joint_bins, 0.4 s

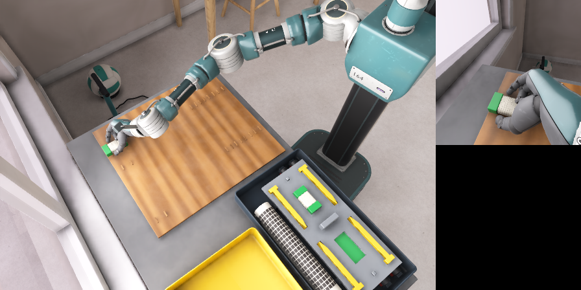R joints 68 40 -70 47 23 -66 132, 747 -491 27, 60 -10 -79, -16 -99 0, 30, tips 16 16 124, 15 77 126, 7 44 74, -10 41 65, -21 39 59. Torso joints 597. Base. Camera 873 179 1005, -33 -37 -87, -71 70 -3

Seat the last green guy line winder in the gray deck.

128 128 128 128 128 128 128 57 128 132 128 128 123 128 128 128 128 128 128 128 128 128 128 128 128 128 128
